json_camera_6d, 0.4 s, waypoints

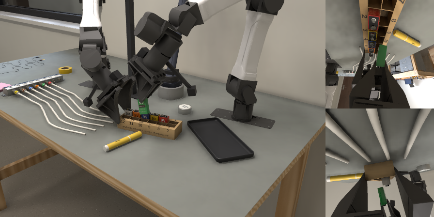R -124 24 949, 66 75 1, 40 -37 84, 62. L -54 -29 883, -60 67 45, -40 24 -88, 16. Camera 429, 0 -92 -40
{"right": {"position": [-0.124, 0.024, 0.949], "rotation": [-0.634, 0.548, 0.545, 0.402, -0.369, 0.838], "gripper": 0.062}, "left": {"position": [-0.054, -0.029, 0.883], "rotation": [0.694, 0.709, -0.128, -0.404, 0.236, -0.884], "gripper": 0.016}}

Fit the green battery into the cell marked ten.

{"right": {"position": [-0.124, 0.024, 0.949], "rotation": [-0.632, 0.549, 0.547, 0.403, -0.369, 0.837], "gripper": 0.052}, "left": {"position": [-0.053, -0.026, 0.885], "rotation": [0.665, 0.741, -0.094, -0.408, 0.256, -0.876], "gripper": 0.011}}
